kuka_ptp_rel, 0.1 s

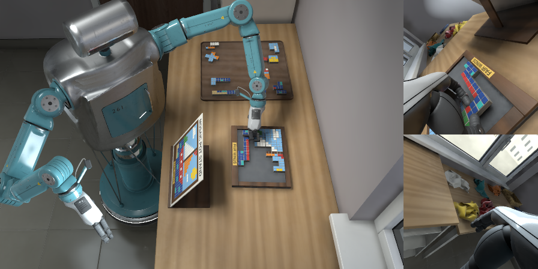R joints 47 56 -13 124 56 -101 36, 474 -329 230, 0 0 -100, 100 0 0, 96, tips 15 -12 123, 21 106 124, 4 106 125. L joints -47 117 12 102 -25 14 107, 455 373 29, 1 2 -100, -70 71 1, 9, tips 18 -30 107, 18 -62 108, 6 -45 63. Torso joints 290. Base. Camera 1015 -354 1299, -45 36 -82, 65 76 -2

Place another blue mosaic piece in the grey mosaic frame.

L: PTP_REL {A1 -0.67, A2 -0.05, A3 0.56, A4 -0.34, A5 0.09, A6 0.05, A7 -0.22}
L: GRIP(0.0)
